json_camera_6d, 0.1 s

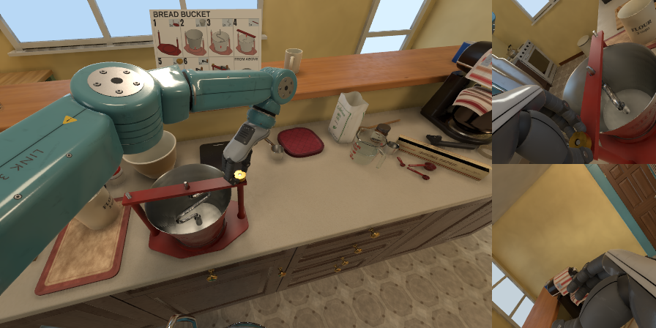R 483 -213 290, 8 -61 79, 100 6 -6, 40, tips 15 19 124, 21 74 125, 4 74 125. L -17 23 499, 1 69 72, 65 -55 53, 20, tips 15 -29 124, 24 -62 125, 7 -66 126. Base. Head 5 46. Camera 589, 0 -70 -72
{"right": {"position": [0.483, -0.213, 0.290], "rotation": [0.010, -0.791, -0.612, 0.997, 0.056, -0.057], "gripper": 0.040, "thumb": [0.015, 0.019, 0.124], "index": [0.021, 0.074, 0.125], "middle": [0.004, 0.074, 0.125]}, "left": {"position": [-0.017, 0.023, 0.499], "rotation": [-0.763, -0.459, 0.455, 0.646, -0.554, 0.525], "gripper": 0.020, "thumb": [0.015, -0.029, 0.124], "index": [0.024, -0.062, 0.125], "middle": [0.007, -0.066, 0.126]}, "base": [0.000, 0.000, 0.000], "head": [0.081, 0.799]}

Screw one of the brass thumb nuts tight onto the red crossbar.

{"right": {"position": [0.484, -0.212, 0.289], "rotation": [0.010, -0.791, -0.612, 0.997, 0.056, -0.056], "gripper": 0.040, "thumb": [0.015, 0.020, 0.124], "index": [0.021, 0.074, 0.125], "middle": [0.004, 0.075, 0.125]}, "left": {"position": [-0.015, 0.023, 0.497], "rotation": [-0.762, -0.465, 0.451, 0.648, -0.552, 0.525], "gripper": 0.020, "thumb": [0.016, -0.028, 0.124], "index": [0.024, -0.063, 0.125], "middle": [0.006, -0.067, 0.126]}, "base": [0.000, 0.000, 0.000], "head": [0.082, 0.799]}
